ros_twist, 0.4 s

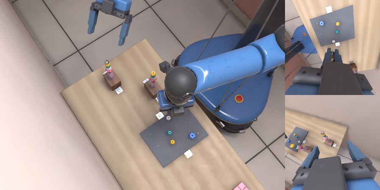R 587 -248 194, 62 30 -72, 43 -90 0, 94. L 578 50 130, 0 1 -100, 85 -53 0, 12. Base. Camera 795 181 1002, -19 -25 -95, -76 66 -2

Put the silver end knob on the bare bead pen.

right_twist: {linear: {x: 0.000, y: 0.000, z: 0.000}, angular: {x: 0.00, y: 0.00, z: 0.00}}
right_gripper: {position: 0.094}
left_twist: {linear: {x: -0.021, y: -0.076, z: 0.071}, angular: {x: 0.00, y: 0.00, z: 1.39}}
left_gripper: {position: 0.000}
cmd_vel: {linear: {x: 0.000, y: 0.000}, angular: {z: 0.000}}
